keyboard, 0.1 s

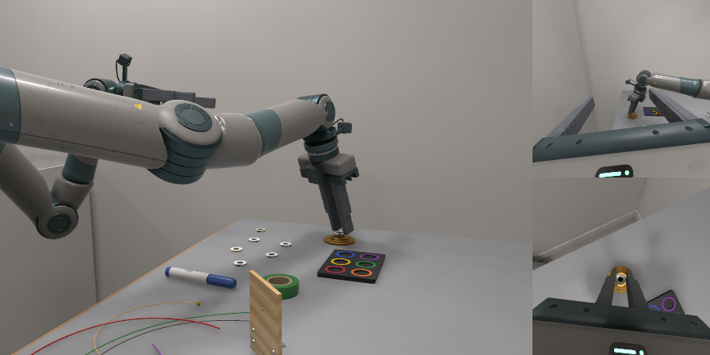R 162 277 1029, 27 94 19, 58 0 -81, 23. L -154 9 1162, 97 7 -23, -22 -10 -97, 128. Camera 310, 0 16 99, 100 1 0

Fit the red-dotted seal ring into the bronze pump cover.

R> f1 s1 x8
